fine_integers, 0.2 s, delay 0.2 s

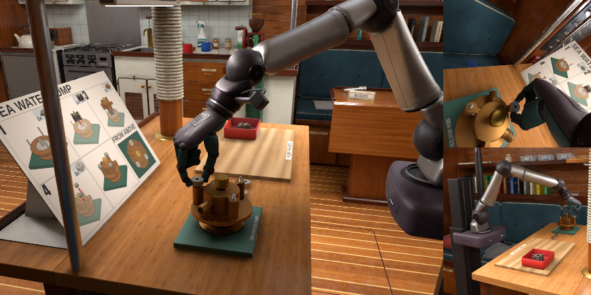R 568 336 110, -1 -1 -100, 76 65 -1, 8, tips 13 31 124, 15 64 125, 7 43 66, -10 41 58, -21 40 53. Base. Camera 341 964 432, 25 -90 -36, -96 -27 1
56815,33631,11030,-13051,-28537,163,810,1260,3069,12377,1514,6413,12478,684,4346,6591,-983,4117,5818,-2127,3974,5280,0,0,0

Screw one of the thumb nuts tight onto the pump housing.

56690,33719,11152,-24153,-20068,27,0,1771,4482,11998,1749,4977,12050,687,4450,6336,-985,4157,5712,-2119,4051,5156,-6,1,1
